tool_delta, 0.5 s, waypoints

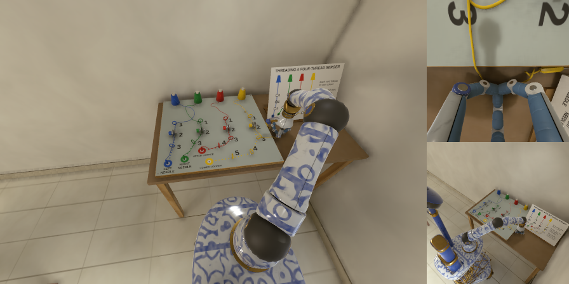R 369 664 585, 0 100 1, 38 -1 92, 0, tips 0 -5 134, 6 4 135, -8 4 133. Base. Head -6 51. Camera 1427, 0 78 62, 100 0 0

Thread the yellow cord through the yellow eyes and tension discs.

R500500498500500500501t500505497i492495494m505497496 B500500499 E501500
